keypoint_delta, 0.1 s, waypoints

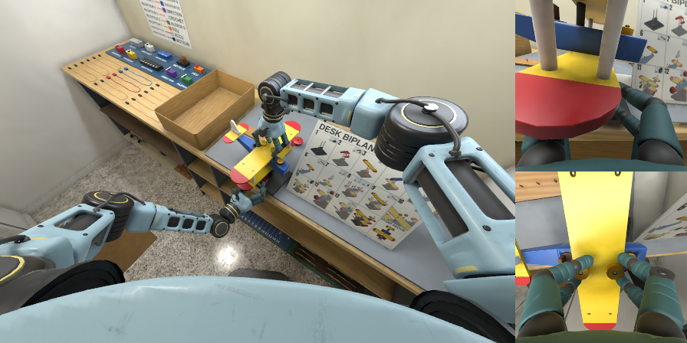R 44 494 424, 0 100 0, 75 1 -66, 31, tips 18 -17 124, 19 30 130, -19 30 130, -19 -38 131. L 6 630 346, 65 7 75, 75 -16 -64, 26, tips 19 21 130, 19 -21 130, -19 -22 130, -19 22 130. Base. Head 5 57. Camera 693, 0 84 54, 100 0 0

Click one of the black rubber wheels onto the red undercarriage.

R497510503513501489491499507t500500500i500471490m500472490r500536490 L510499514489504509511500491t499480492i501533482m501534482r501466482 B500500500 E498500
